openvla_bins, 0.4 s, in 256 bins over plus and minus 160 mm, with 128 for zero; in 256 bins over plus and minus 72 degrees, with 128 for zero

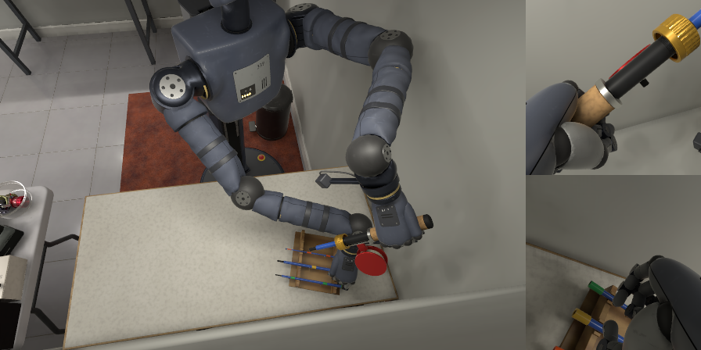R 252 305 907, 1 35 94, -17 92 -35, 8, tips 18 31 106, 18 63 108, 6 43 75, -10 40 66, -22 39 59. L 292 123 607, 65 28 71, 3 -94 34, 0, tips 14 -61 112, 21 -41 67, 4 -39 65, -11 -35 63, -20 -30 57. Base. Camera 1032, 2 -44 -90

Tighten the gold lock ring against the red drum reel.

127 130 133 128 128 128 21 128 128 128 128 128 128 128 128 128 128 128 128 128 128 128 128 128 128 128 128 128 0 128 128 128 128 128 128 128 128 128 128 128 128 128 128 128 128 128 128
